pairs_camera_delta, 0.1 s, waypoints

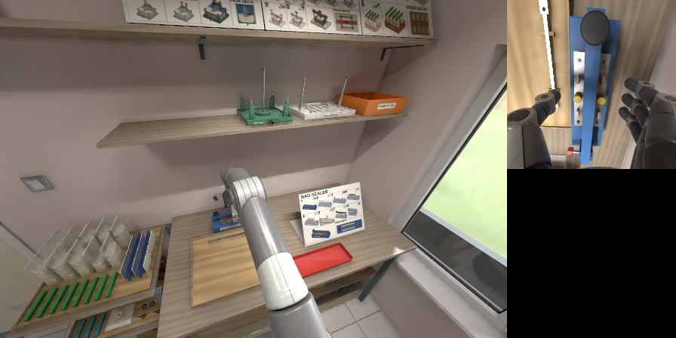R -129 263 1046, 0 85 53, -30 -51 81, 111, tips 0 -68 176, 30 66 178, 0 66 178, -30 66 178. Base. Camera 886, 0 -85 -53

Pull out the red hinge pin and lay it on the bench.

position x=+0 y=-2 z=-2 rotation rx=-0.5 ry=+0.4 rz=+0.1 grip=+2 thumb thumb_x=+0 thumb_y=-1 thumb_z=+0 index index_x=+0 index_y=+0 index_z=+0 middle middle_x=+0 middle_y=+1 middle_z=+0 ring ring_x=+0 ring_y=+0 ring_z=+0 | base forward=+0 left=+0 turn_left=+0.1
